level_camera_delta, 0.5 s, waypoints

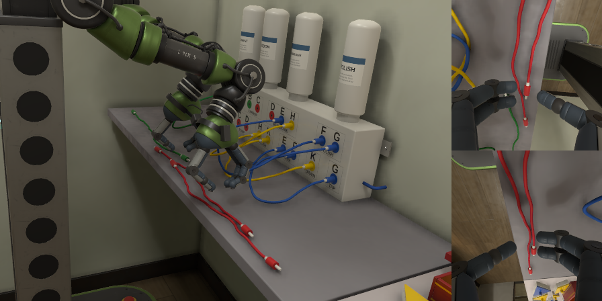R 25 380 824, 17 95 -25, 88 -3 48, 27, tips 0 -22 129, 12 21 131, -12 21 130. L -82 377 1032, -2 99 13, -90 4 -43, 26, tips 0 22 130, 12 -21 130, -12 -21 131. Base. Camera 436, 3 34 94, 100 -9 0

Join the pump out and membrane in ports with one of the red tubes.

R502502498500500500499t500500500i500500500m500501500 L502500498500500500499t500501500i500499500m500500500 B500525500
